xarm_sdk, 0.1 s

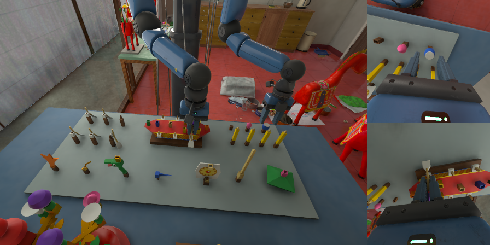R 437 70 109, 0 0 -100, 1 -100 0, 11. L 320 402 85, 9 -1 -100, 0 100 -1, 46. Base. Camera 869 53 560, -72 -3 -69, -7 100 4
right.set_servo_cartesian([437.2, 70.0, 109.0, 179.9, 0.0, 0.5])
right.set_gripper_position(104)
left.set_servo_cartesian([319.8, 401.9, 84.5, -179.5, 5.2, -179.9])
left.set_gripper_position(414)
base.move(0.0, 0.0, 0.0)

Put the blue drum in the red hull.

right.set_servo_cartesian([436.6, 69.4, 107.7, 180.0, 0.0, 0.3])
right.set_gripper_position(72)
left.set_servo_cartesian([319.7, 402.8, 82.9, -179.8, 5.1, -180.0])
base.move(0.0, -0.1, 0.0)
